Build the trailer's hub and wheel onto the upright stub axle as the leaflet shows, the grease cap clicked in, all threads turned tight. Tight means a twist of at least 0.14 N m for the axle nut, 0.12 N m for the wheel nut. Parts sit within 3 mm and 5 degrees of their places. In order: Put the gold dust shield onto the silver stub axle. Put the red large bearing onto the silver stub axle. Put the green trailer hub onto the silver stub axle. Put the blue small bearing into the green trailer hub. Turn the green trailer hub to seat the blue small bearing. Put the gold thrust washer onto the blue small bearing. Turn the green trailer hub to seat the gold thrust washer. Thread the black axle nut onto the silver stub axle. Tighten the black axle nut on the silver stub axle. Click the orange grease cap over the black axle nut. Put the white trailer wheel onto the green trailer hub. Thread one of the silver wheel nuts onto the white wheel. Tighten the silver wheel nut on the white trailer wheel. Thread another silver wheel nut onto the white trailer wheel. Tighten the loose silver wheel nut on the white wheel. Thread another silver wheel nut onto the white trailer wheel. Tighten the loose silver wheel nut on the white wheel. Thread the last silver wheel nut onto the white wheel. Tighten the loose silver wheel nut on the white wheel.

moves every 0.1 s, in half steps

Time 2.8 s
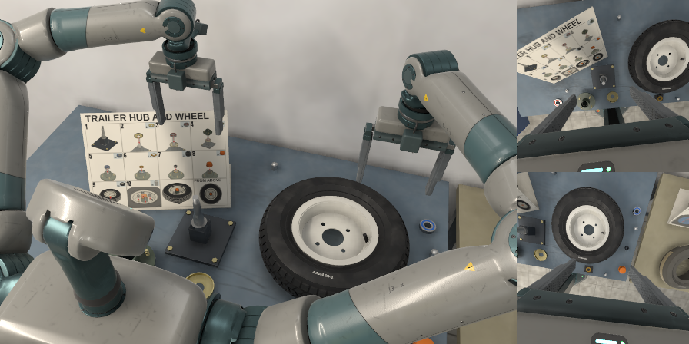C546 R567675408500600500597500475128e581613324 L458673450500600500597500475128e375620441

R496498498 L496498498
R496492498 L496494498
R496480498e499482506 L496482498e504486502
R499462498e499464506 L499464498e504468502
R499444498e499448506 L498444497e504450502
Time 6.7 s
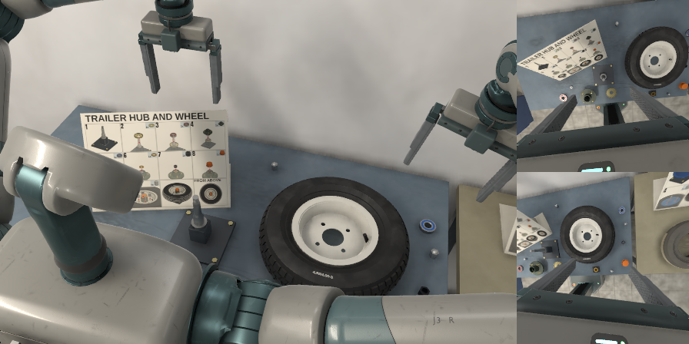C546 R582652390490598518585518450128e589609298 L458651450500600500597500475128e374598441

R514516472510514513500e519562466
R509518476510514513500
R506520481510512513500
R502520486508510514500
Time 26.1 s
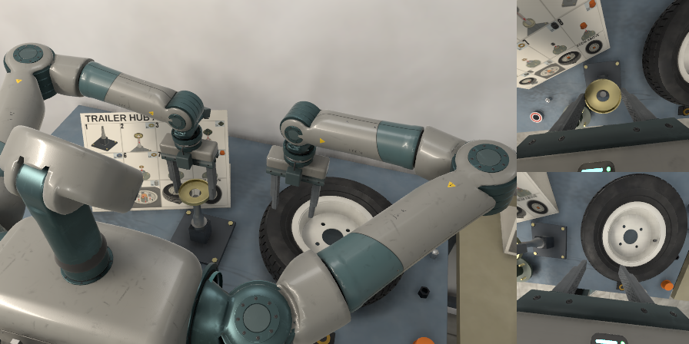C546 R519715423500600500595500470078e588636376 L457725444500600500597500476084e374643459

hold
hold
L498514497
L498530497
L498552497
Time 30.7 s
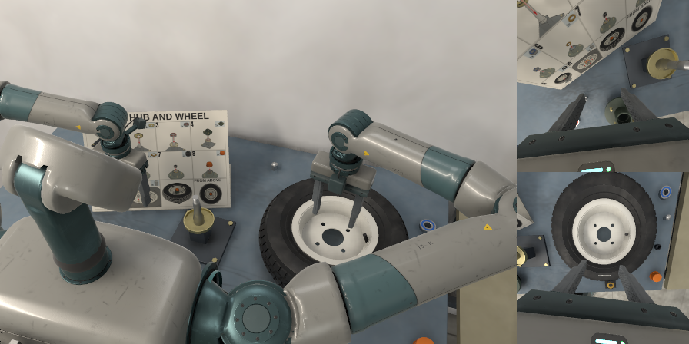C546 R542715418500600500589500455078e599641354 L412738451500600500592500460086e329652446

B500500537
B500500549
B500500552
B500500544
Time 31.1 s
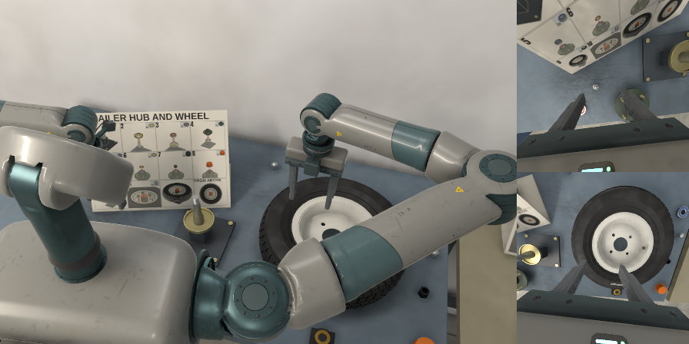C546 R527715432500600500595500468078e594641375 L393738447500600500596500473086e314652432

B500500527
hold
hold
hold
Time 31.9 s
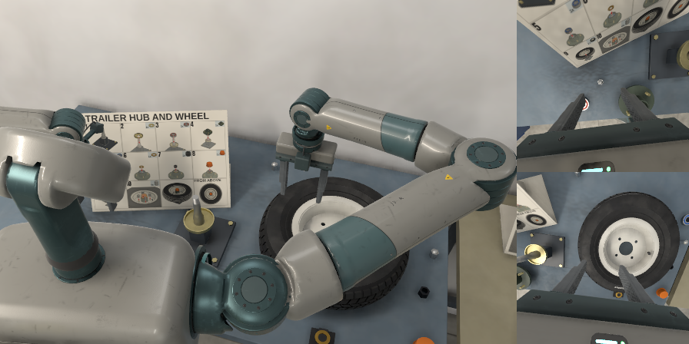C546 R524715435500600500596500471078e591641382 L389738445500600500597500476086e309652426

L434500472
L411512464
L394532459
L392550459
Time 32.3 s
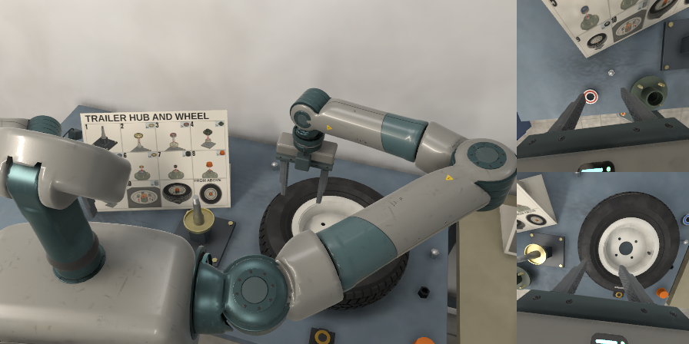C546 R524715434500600500596500471078e591641382 L375740440500600500597500476086e297654415

L401570461e433536418
L418584467e448534434
L442586476
L465580484
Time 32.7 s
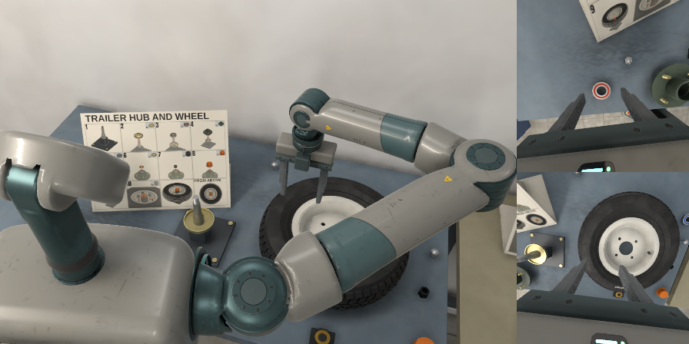C546 R524715434500600500596500471078e591641382 L362753435500600500597500476086e288659403

L484568492
L494556495
L499536498
hold
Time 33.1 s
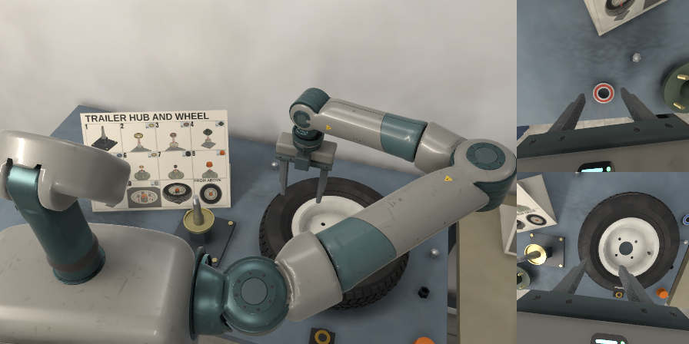C546 R524715435500600500596500471078e591641382 L360762434500600500597500476086e288664403

hold
L500500497
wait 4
L502498499
hold
hold
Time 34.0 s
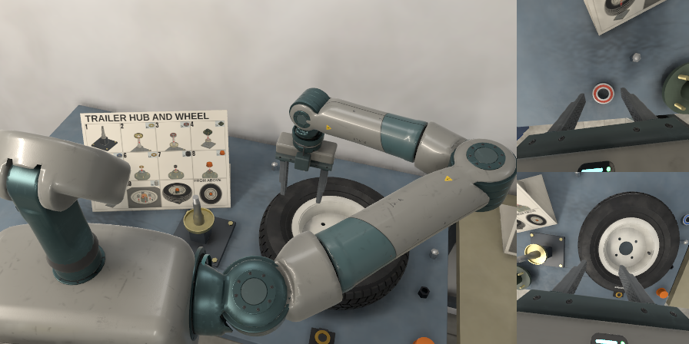C546 R524715435500600500596500471078e591641382 L361763434500600500597500476086e288665403

L500510493
L499522488500502500500
L498534487
L497540490
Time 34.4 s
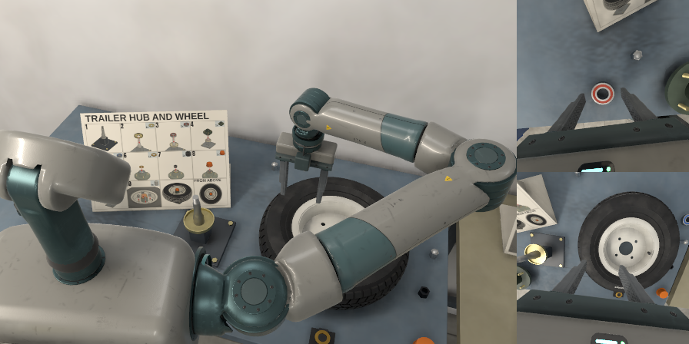C546 R524715435500600500596500471078e591641382 L360766433500600500597500475086e288666403

L498540494
L500532497
L500520497
hold
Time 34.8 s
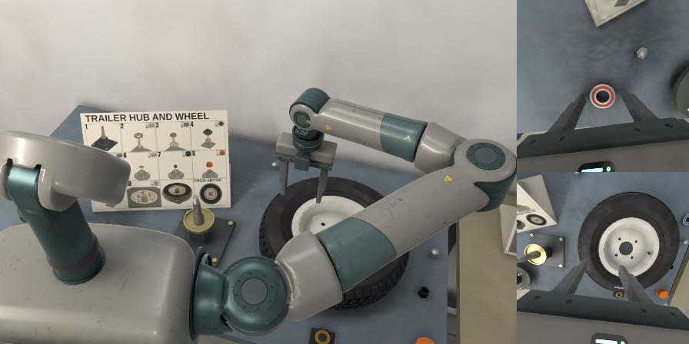C546 R524715435500600500596500471078e591641382 L360772433500600500597500475086e289669404

hold
hold
L500498497500500500460
L500498497500500500460
L499498498500500500460
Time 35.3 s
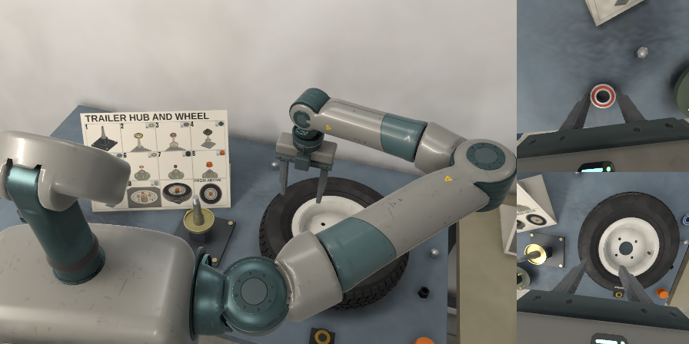C546 R524715435500600500596500471078e591641382 L360772432500600500597500475061e289669404

L500498500500500500460
L500496500500500500490
L502480499500500500490
L504460499500500500490
L517442500e504472509
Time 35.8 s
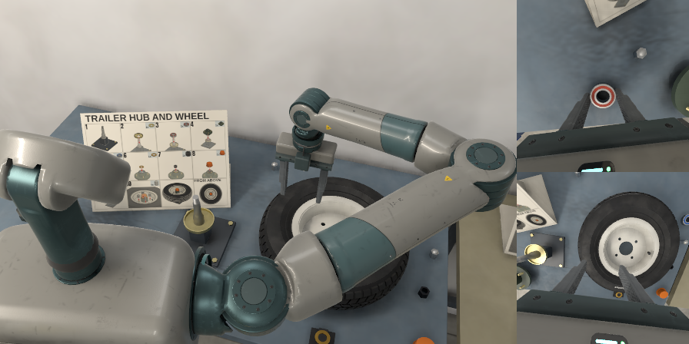C546 R524715435500600500596500471078e591641382 L360771433500600500597500475061e288668403

L534430502e515470524
L562422506e534466549
L587418510e553470570
L604416512e569466586
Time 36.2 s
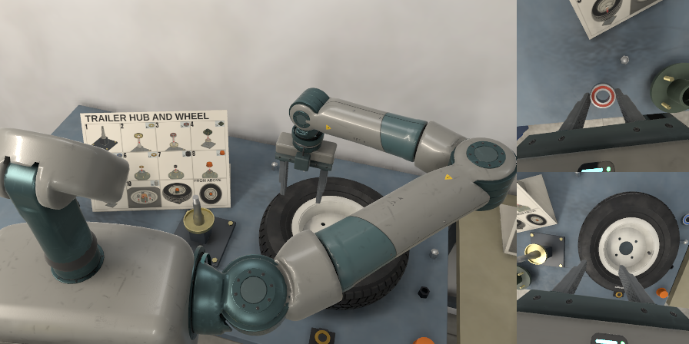C546 R524715434500600500596500471078e591640382 L369758434500600500597500475061e292663409

L614418512e582466593
L618418511e588462591
L620422510e600460590
L621424512e603458585
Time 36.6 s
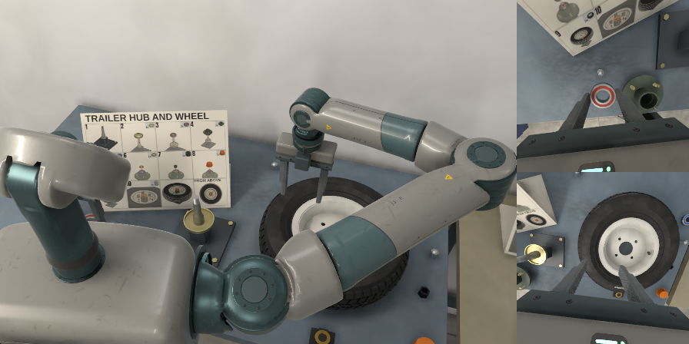C546 R524715435500600500596500471078e591641382 L385747436499600500597501475061e306657424

L621428512e610458580
L625430514e615458574
L625432514e618460567
L627436513502500499500e622458559
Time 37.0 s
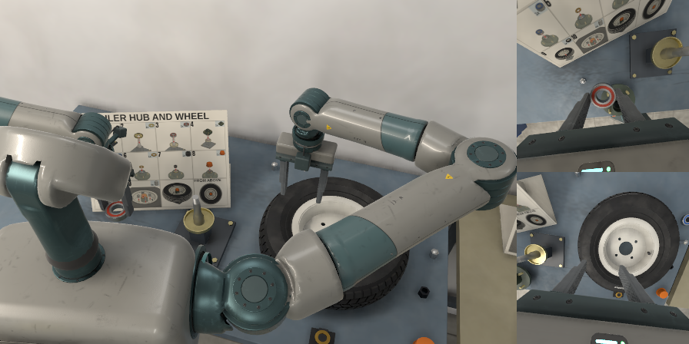C546 R524715435500600500596500471078e591641382 L408734438499600500597501475061e325650437

L627436513
L630440513
L630442513
L631450515
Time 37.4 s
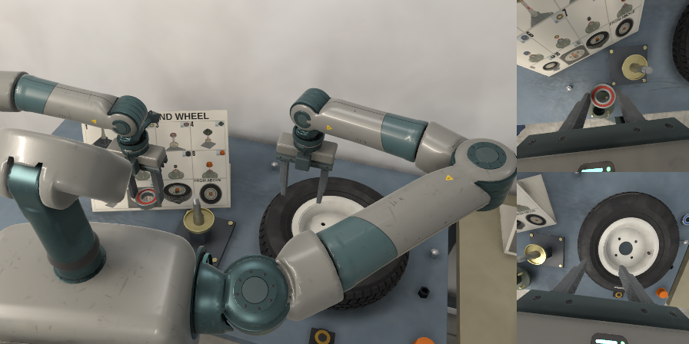C546 R524715435500600500596500471078e591641382 L429724441499600500597501475061e345644445

L632456513
L630470513e627482520
L620484513
L587506510
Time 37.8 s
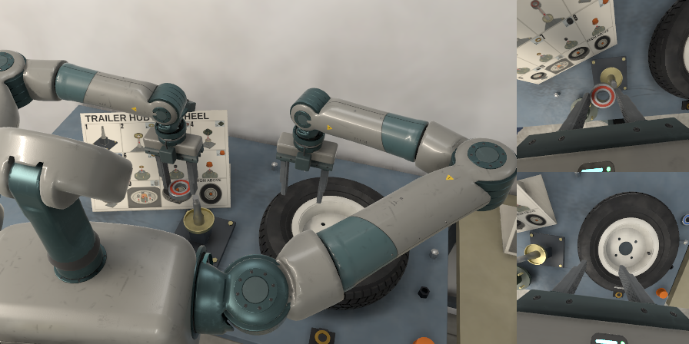C546 R524715435500600500596500471078e591641382 L450719444499600500597501475061e367640448

L551522504
L521524502
hold
hold
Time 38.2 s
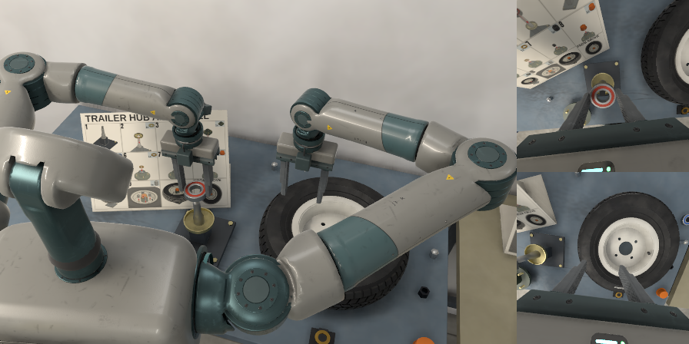C546 R524715435500600500596500471078e591641382 L457722444500600500597500475061e373643449

hold
hold
L498512497
L495528496
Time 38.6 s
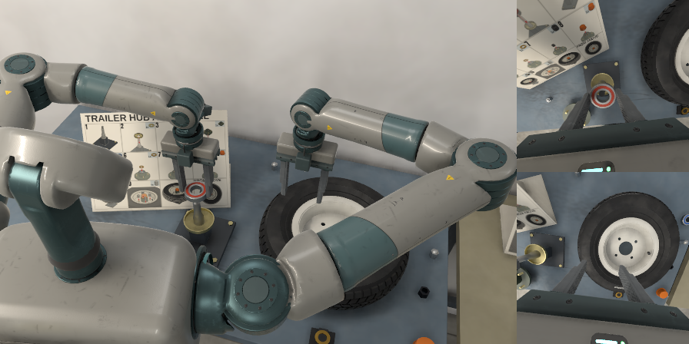C546 R524715435500600500596500471078e591641382 L457723444500600500597500475061e373643449

L495548496
L495560496
L498570497
L498574497
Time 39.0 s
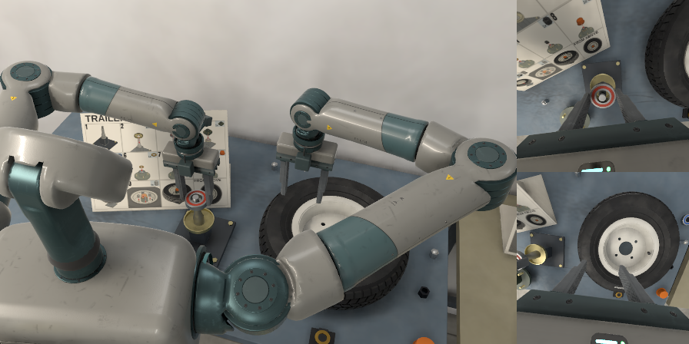C546 R524715435500600500596500471078e591641382 L457731444500600500597500475061e374649450

L499574498
L496572498
L498564497
L498556497
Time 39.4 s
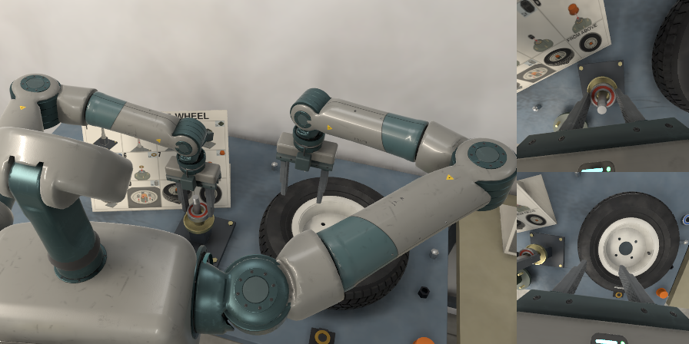C546 R524715435500600500596500471078e591641382 L457745444500600500597500476061e375657450

L498544497
L502532499
L502520499
hold
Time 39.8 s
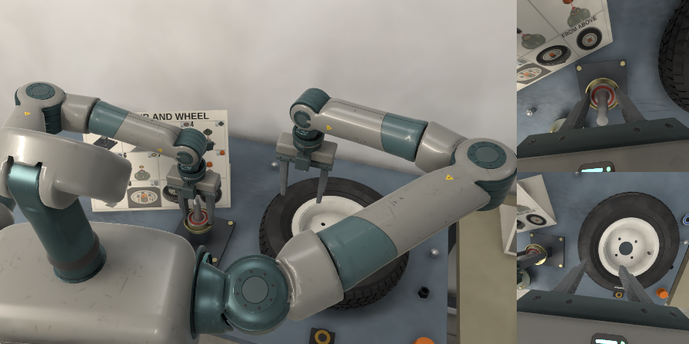C546 R524715435500600500596500471078e591641382 L457751444499600500597501476061e375662450

hold
hold
hold
L502502499500500500519
